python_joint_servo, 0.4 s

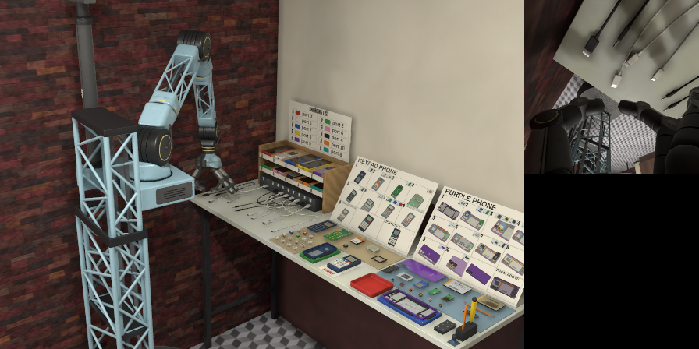R joints -36 49 5 108 -11 34 98, 507 359 58, -12 -14 -98, 66 -75 3, 21, tips 0 -24 158, 30 125 157, 0 21 160, -30 123 159. Torso joints 653. Camera -784 -1840 1063, 55 76 -34, 81 -58 1
arm.servo_j([-0.625, 0.857, 0.086, 1.889, -0.187, 0.588, 1.709])
arm.gripper.move(0.021)
arm.move_thumb(0.000, -0.024, 0.158)
arm.move_index(0.030, 0.125, 0.157)
arm.move_middle(0.000, 0.021, 0.160)
arm.move_ring(-0.030, 0.123, 0.159)
torso.move(0.653)

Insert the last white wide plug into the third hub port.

arm.servo_j([-0.650, 0.925, 0.029, 1.774, -0.085, 0.632, 1.912])
arm.move_thumb(0.000, -0.023, 0.158)
arm.move_index(0.030, 0.125, 0.156)
arm.move_ring(-0.030, 0.125, 0.156)
